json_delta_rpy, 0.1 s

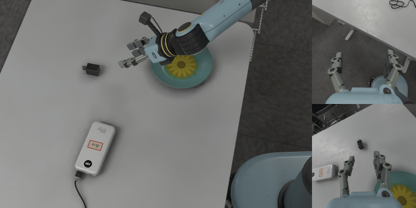R 389 -537 99, 53 -54 -65, -83 -51 -25, 54. L 480 246 144, 65 -16 -74, -28 -96 -4, 104. Camera 744 179 1331, -25 -39 -89, -85 53 0

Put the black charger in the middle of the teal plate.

{"right": {"position": {"x": 12.6, "y": -8.4, "z": -2.4}, "rotation": {"roll": -1.8, "pitch": 2.5, "yaw": 2.7}}}
